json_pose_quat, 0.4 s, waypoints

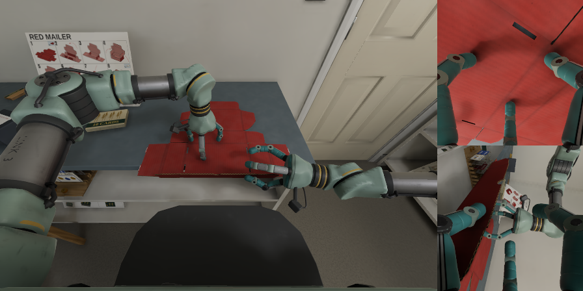R 364 -91 891, 26 96 -7, 39 -4 92, 71, tips 0 -45 147, 37 21 147, -37 21 147. L 505 52 817, -1 -1 -100, 50 87 -1, 101, tips 0 59 146, 50 -30 147, -50 -29 147. Base. Head 0 49. Camera 100 -1 1272, 66 0 -75, 0 -100 0
{"right": {"position": [0.364, -0.091, 0.891], "rotation": [0.045, -0.237, -0.691, -0.681], "gripper": 0.071, "thumb": [0.000, -0.045, 0.147], "index": [0.037, 0.021, 0.147], "middle": [-0.037, 0.021, 0.147]}, "left": {"position": [0.505, 0.052, 0.817], "rotation": [0.002, -0.260, -0.966, 0.007], "gripper": 0.101, "thumb": [0.000, 0.059, 0.146], "index": [0.050, -0.030, 0.147], "middle": [-0.050, -0.029, 0.147]}, "base": [0.000, 0.000, 0.000], "head": [0.001, 0.849]}

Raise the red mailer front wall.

{"right": {"position": [0.412, -0.082, 0.891], "rotation": [0.078, -0.308, -0.752, -0.577], "gripper": 0.064, "thumb": [0.000, -0.035, 0.146]}, "left": {"position": [0.505, 0.052, 0.803], "rotation": [-0.001, -0.260, -0.966, 0.000], "gripper": 0.103, "thumb": [0.000, 0.059, 0.147], "index": [0.045, -0.032, 0.147], "middle": [-0.055, -0.033, 0.147]}}
